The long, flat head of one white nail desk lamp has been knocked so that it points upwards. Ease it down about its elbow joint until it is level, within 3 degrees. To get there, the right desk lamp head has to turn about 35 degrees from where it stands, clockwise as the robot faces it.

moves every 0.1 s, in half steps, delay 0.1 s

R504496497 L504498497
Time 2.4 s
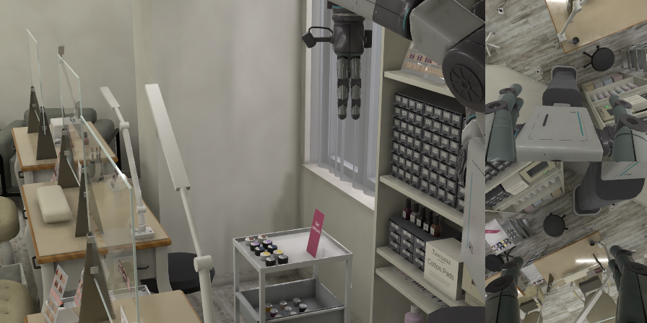C516 R559557671500600500493500400126t500425646i512574647m488574647e641544684 L548568583500600500507500600126t500575645i512426647m488426647e586538502

R497498496500502502500
R486502498499506506500e491506511
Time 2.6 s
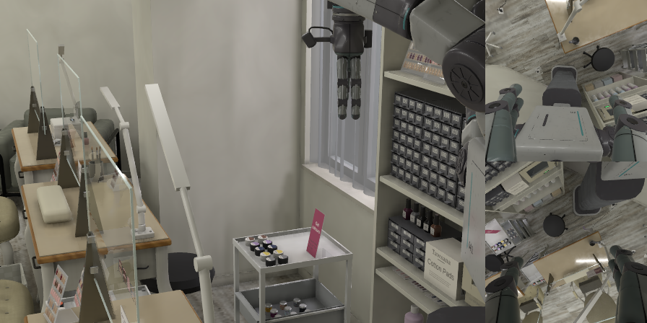C516 R559557671500600500493500400126t500425646i512574647m488574647e641544684 L548568583500600500507500600126t500575645i512426647m488426647e586538502

R472506500498510512500e485514522
R458508504496514517500e480520529 L501498496
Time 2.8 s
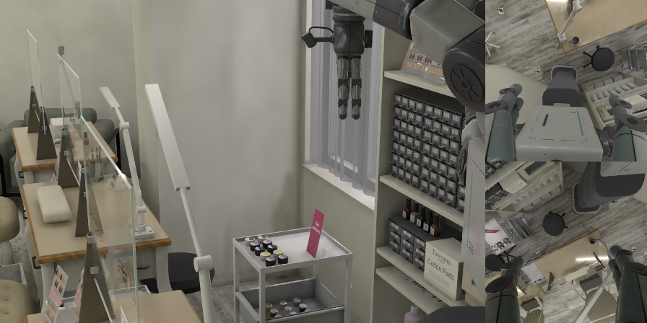C516 R558558671498600500491500400126t500425646i512574647m488574647e640544684 L548568583500600500507500600126t500575645i512426647m488426647e586538502

R444514506495516521500e476524534
R430520508493520525500e478522529
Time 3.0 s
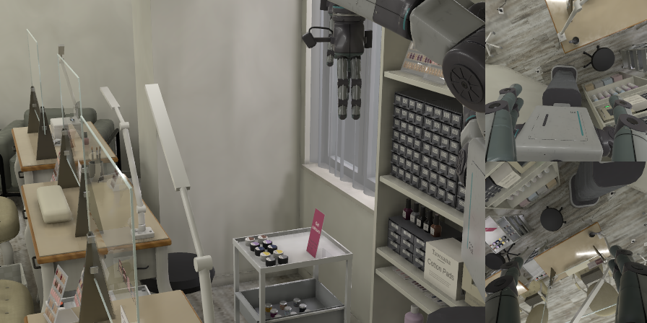C516 R552559672491600499485497401126t500425646i512574647m488574647e639546687 L548568583500600500507500600126t500575645i512426647m488426647e586538502

R424524506494522527500e483514521
R420526505494524527500
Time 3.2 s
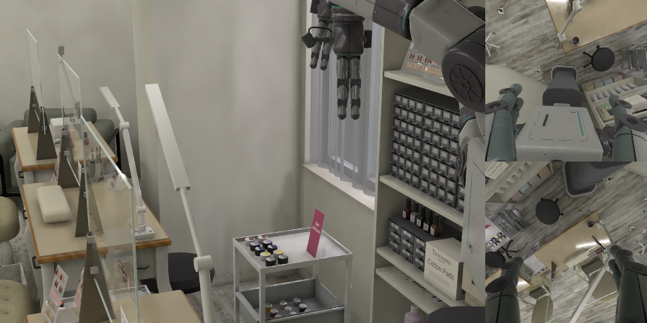C516 R543562673482598497478493403126t500425646i512574647m488574647e636548691 L548568583500600500507500600126t500575645i512426647m488426647e586538502

R416530506494524529500e477520523
R412534506494524529500e472528530
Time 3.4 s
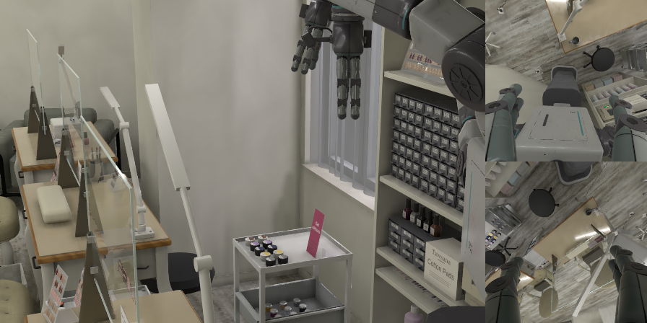C516 R535565674473596497471489405126t500425646i512574647m488574647e634549692 L548568583500600500507500600126t500575645i512426647m488426647e586538502

R408538509494522529500
R406538509494522529500
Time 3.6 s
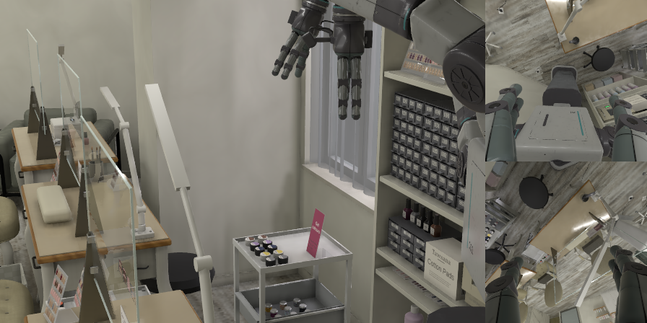C516 R525569675463593497464483408126t500425646i512574647m488574647e631552695 L548568583500600500507500600126t500575645i512426647m488426647e586538502

R408542509494522527500
R410542506494522527500
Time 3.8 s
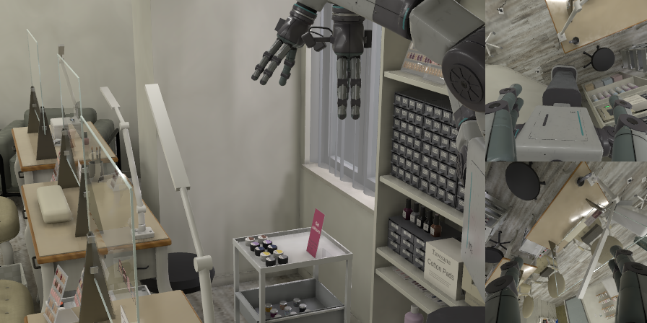C516 R515573676454589499459477412126t500425646i512574647m488574647e629553696 L548568583500600500507500600126t500575645i512426647m488426647e586538502

R412542504494520527500
R412542506495520525500
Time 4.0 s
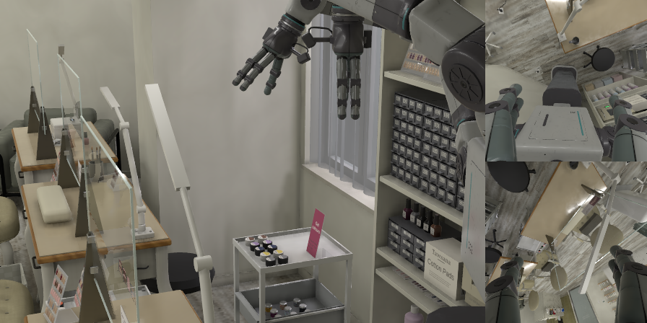C516 R507576677448586500455473415126t500425646i512574647m488574647e626553696 L548568583500600500507500600126t500575645i512426647m488426647e586538502

R416542508495518523500e460506500
R428536506497516521500e464506499
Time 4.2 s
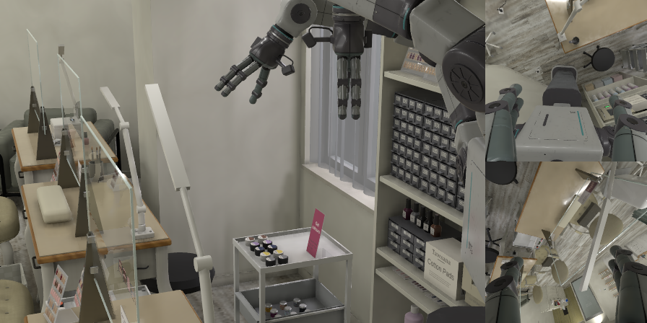C516 R496582678440580503451466419126t500425646i512574647m488574647e622553695 L548568583500600500507500600126t500575645i512426647m488426647e586538502

R442530504496512517500
R460520502498508512500
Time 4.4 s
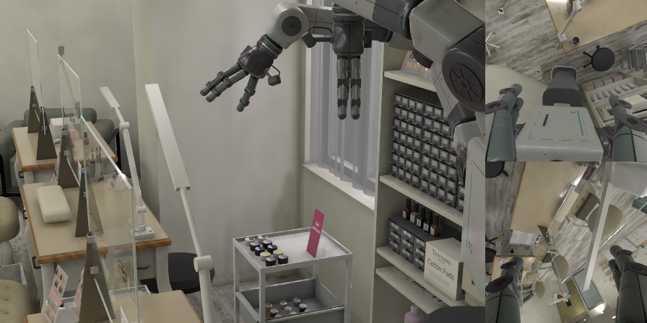C516 R488586679435576505450462423126t500425646i512574647m488574647e618554695 L548568583500600500507500600126t500575645i512426647m488426647e586538502

R476510499499506508500
R488504498
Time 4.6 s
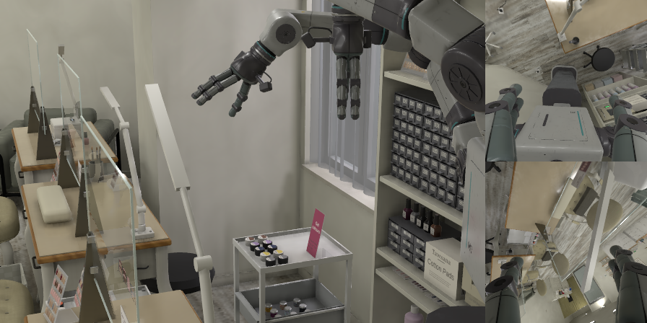C516 R484588679433574505449459424126t500425646i512574647m488574647e616554695 L548568583500600500507500600126t500575645i512426647m488426647e586538502

R497500496501502504500
hold
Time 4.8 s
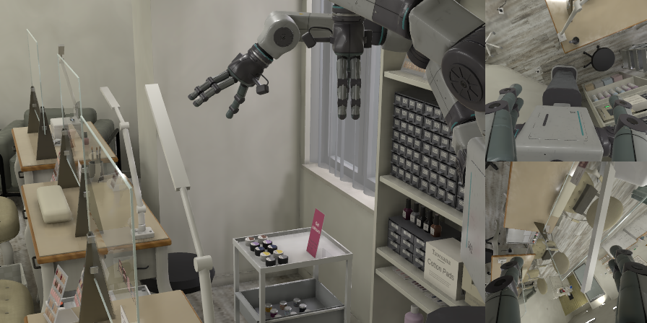C516 R483589679432573506449459425126t500425646i512574647m488574647e615554694 L548568583500600500507500600126t500575645i512426647m488426647e586538501

hold
hold
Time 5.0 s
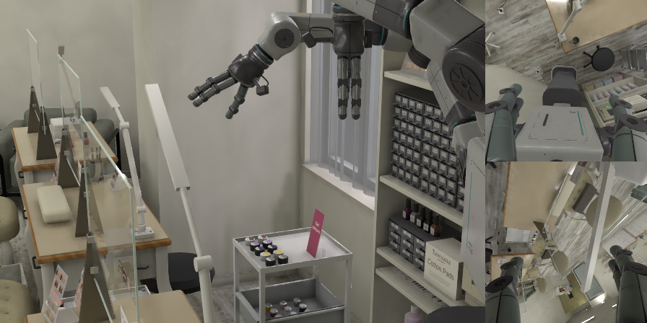C516 R483589679431572507449458425126t500425646i512574647m488574647e615554694 L548568583500600500507500600126t500575645i512426647m488426647e586538501

R502496498
hold
R493500493
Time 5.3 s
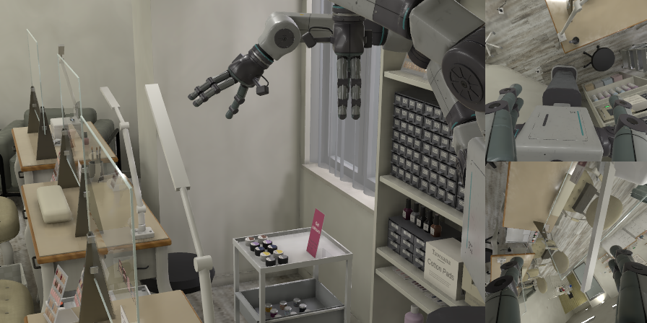C516 R483589679431572506449458425126t500425646i512574647m488574647e615554694 L548568583500600500507500600126t500575645i512426647m488426647e586538502

R480506487e473506496
R463516481e455514498
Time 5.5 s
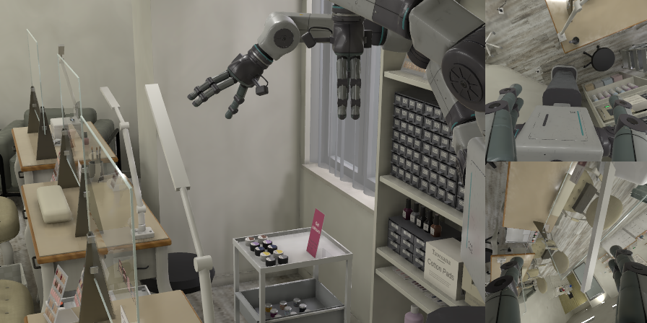C516 R482589679431572506449458425126t500425646i512574647m488574647e614554694 L548568583500600500507500600126t500575645i512426647m488426647e586538502

R451528481500500498500e442516492
R445534485e440520492
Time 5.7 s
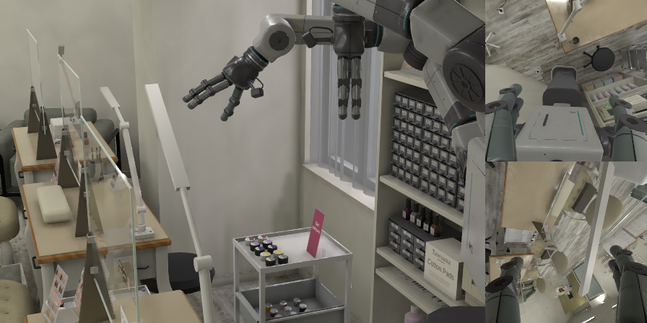C516 R478591678431572506449458425126t500425646i512574647m488574647e610555694 L548568583500600500507500600126t500575645i512426647m488426647e586538502

R450540491e445528498
R462538499e458526502
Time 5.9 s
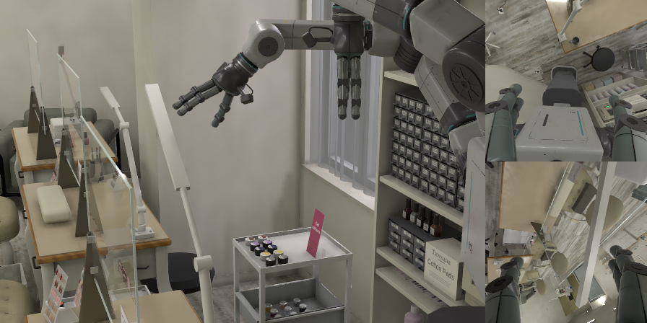C516 R474593676432573506448459425126t500425646i512574647m488574647e604557692 L548568583500600500507500600126t500575645i512426647m488426647e586538502

R475534506
R487526510498500500500
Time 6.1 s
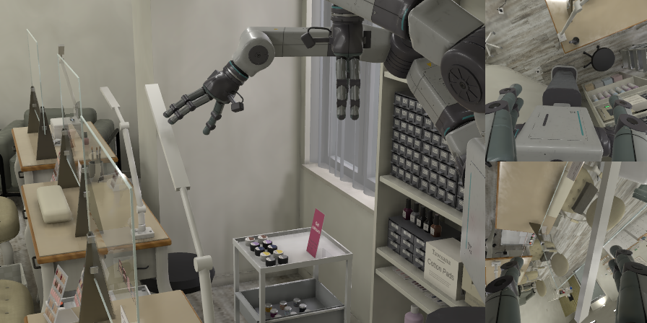C516 R468598676432573506448459425126t500425646i512574647m488574647e600560693 L547568583500600500507500600126t500575645i512426647m488426647e586538502

R496524513496500499500
R496526515492500499500
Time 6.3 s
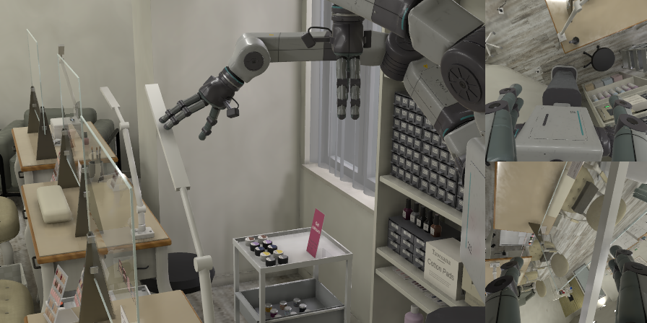C516 R465603677432573506448458425126t500425646i512574647m488574647e598561693 L548568583500600500507500600126t500575645i512426647m488426647e587538502

R495534519490500497500
R493542521487500496500
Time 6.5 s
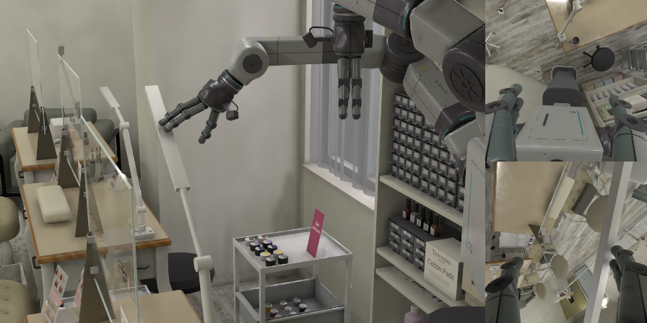C516 R465605679433574504448456426126t500425646i512575646m488575646e597563694 L548568583500600500507500600126t500575645i512426647m488426647e587538502

R493548523485500494500
R493552523485500494500i500498501m500498501
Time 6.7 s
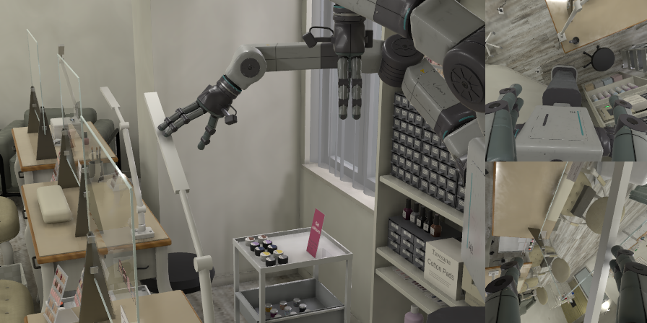C516 R464609681434575500448454428126t500425646i512575646m488575646e596566696 L548568583500600500507500600126t500575645i512426647m488426647e586538502

R493554523483500492500
R495552519483500492500
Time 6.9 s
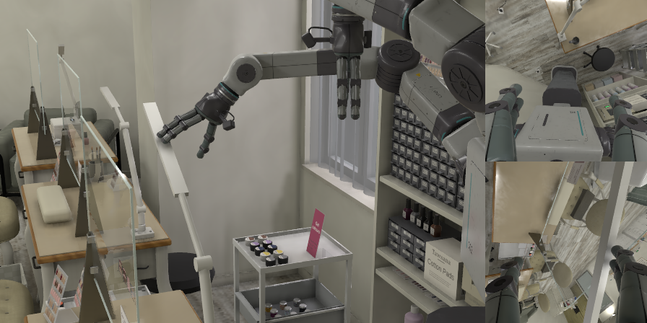C516 R463613683435576497447452430126t500425646i512575646m488575646e595570698 L548568583500600500507500600126t500575645i512426647m488426647e586538502

R496554517483502494500i500498501m500498501
R496554515483502494500
